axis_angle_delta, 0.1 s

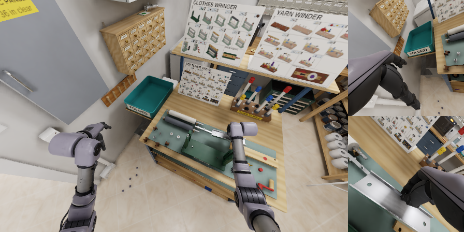R 602 -387 107, -13 5 -99, 96 -26 -14, 0, tips 15 40 124, 21 52 126, 5 51 125, -12 43 56, -28 40 51. L 486 358 291, 4 3 -100, -99 -14 -4, 96, tips 15 12 123, 26 -105 124, 5 -106 125, -16 -106 122, -40 -102 103. Base. Head 0 55. Camera 232 1 851, 57 0 -82, 0 -100 0

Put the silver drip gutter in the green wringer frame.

right position: 0.1 -0.2 0.2; rotation: -0.09 -0.99 -0.14 0.1; thumb: 0.6 3.6 -2.1; index: -0.2 -2.3 -1.2; middle: 0.0 -1.7 -1.1; ring: 0.0 0.0 0.0; little: 0.0 0.0 0.0
left position: 0.1 -0.1 0.0; thumb: 0.0 0.0 0.0; index: 0.0 0.0 0.0; middle: 0.0 0.0 0.0
base: -3.3 2.8 2.9
